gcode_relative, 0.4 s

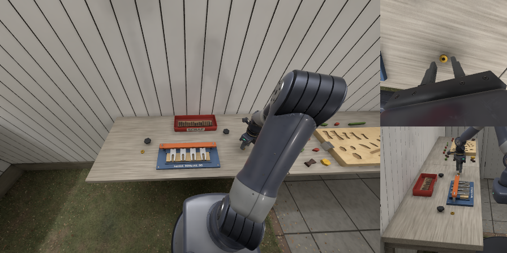R 421 -191 36, 0 0 -100, 50 -86 0, 38. Base. Camera 19 150 673, 66 -2 -75, -4 -100 0

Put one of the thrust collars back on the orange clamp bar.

G91 G1 X0.7 Y0.9 Z-14.0
